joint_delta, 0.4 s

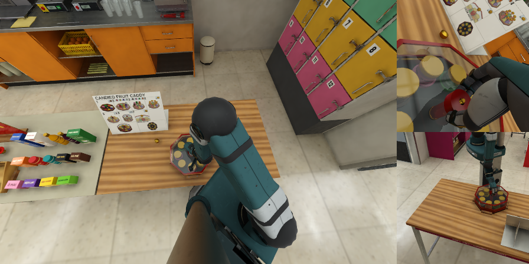R joints -78 50 135 -42 -2, 129 397 106, 2 -1 -100, 17 98 0, 32, tips 15 22 124, 21 69 125, 4 68 125. Torso joints 819. Base. Head 40 66. Camera -14 212 927, 31 26 -91, 64 -77 0

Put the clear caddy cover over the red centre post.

R500516492492500485t502532489i499478493m501489496 B500500500
